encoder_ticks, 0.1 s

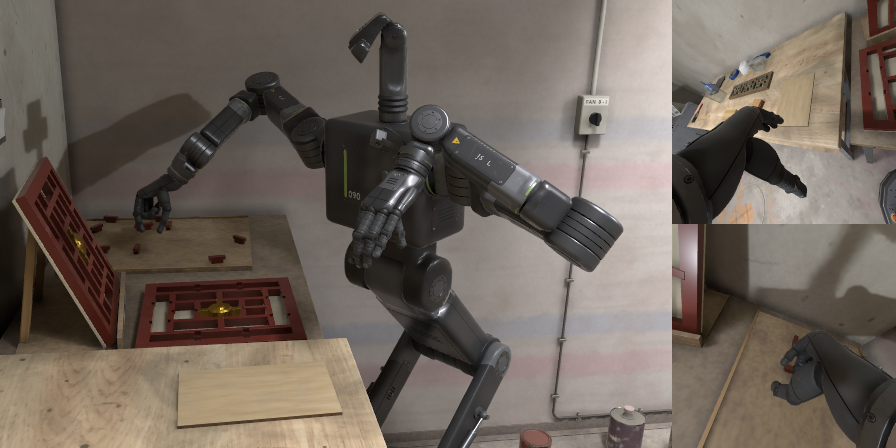R joints 57 116 -73 132 49 -48 95, 317 -499 939, 20 14 -97, 66 -75 3, 16, tips 15 25 125, 15 68 126, 6 44 74, -10 41 66, -21 39 60. L joints 78 69 -39 142 80 -103 64, 337 254 1082, 0 0 -100, -100 0 0, 96, tips 15 12 123, 21 -106 124, 4 -106 125, -13 -107 122, -28 -104 102. Torso joints 276. Base. Camera 1240 1021 1497, -69 -66 -30, -70 72 2
2701,3368,1217,3551,2600,1502,3125,16,15,25,125,15,68,126,6,44,74,-10,41,66,-21,39,60,2931,2835,1606,3660,2959,874,2771,96,15,12,123,21,-106,124,4,-106,125,-13,-107,122,-28,-104,102,276,0,0,2048

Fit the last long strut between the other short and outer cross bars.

2709,3399,1186,3491,2606,1453,3226,16,15,25,125,15,68,126,6,44,74,-10,41,66,-21,39,60,2932,2834,1606,3660,2960,873,2771,96,15,12,123,21,-106,124,4,-106,125,-13,-107,122,-28,-104,102,275,0,0,2048
